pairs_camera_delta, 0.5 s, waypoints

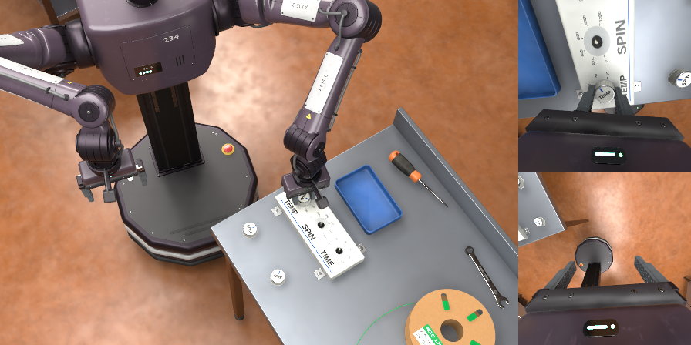R -315 34 1571, 1 44 90, -95 29 -13, 110. L 114 64 1824, 0 44 90, -95 29 -14, 36. Base. Camera 1713, -1 -44 -90

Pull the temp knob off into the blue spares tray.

R: position x=+0 y=-1 z=+0 | L: position x=+0 y=-14 z=-26 rotation rx=+0.0 ry=+0.0 rz=+0.0 grip=-36 | base forward=+0 left=+0 turn_left=+0.0
